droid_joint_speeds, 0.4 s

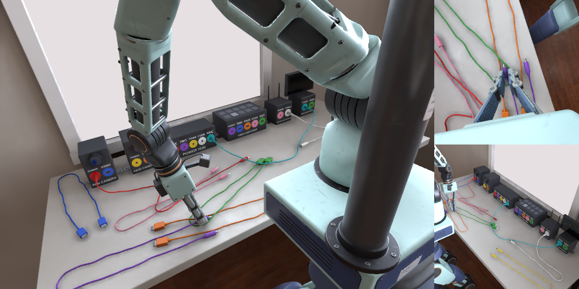R joints -81 46 -34 121 28 36 124, 270 247 805, -3 -26 -97, -99 10 0, 10. Torso joints 367. Base. Camera -208 390 1303, 79 -36 -50, -46 -88 -10

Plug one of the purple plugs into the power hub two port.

[-0.17, -0.34, -0.26, 0.06, -0.27, 0.25, 0.02, 1.00, 0.000, 0.000, 0.000, 0.000]
